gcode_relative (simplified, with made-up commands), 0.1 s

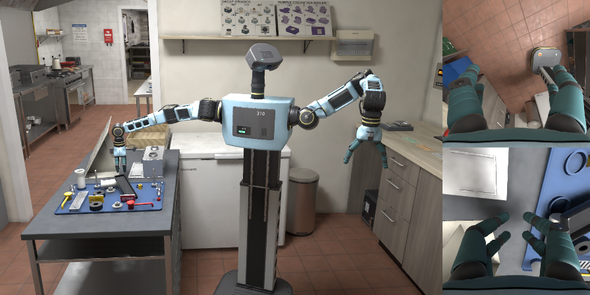R 88 -748 75, 0 -1 -100, 85 52 0, 21, tips 19 -18 131, 19 19 131, -19 18 131, -19 -18 131. L 344 478 368, 0 0 -100, 0 -100 0, 112, tips 19 66 131, 19 -66 131, -19 -66 131, -19 66 131. Base. Camera 1685 394 820, -90 -31 -31, -33 94 1

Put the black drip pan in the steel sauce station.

T1 G91 G1 X14.1 Y10.3 Z9.8 A-1.1 B-0.7 C-5.9 S20.5
